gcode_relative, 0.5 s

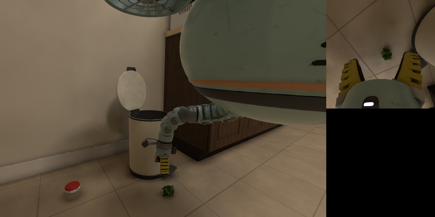R 325 252 164, -7 11 -99, 91 40 -2, 78. Camera -290 150 557, 97 16 -20, 16 -99 3

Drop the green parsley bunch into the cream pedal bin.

G91 G1 X26.7 Y-36.6 Z-36.7 A-5.2 B-3.1 C0.5 S77.1
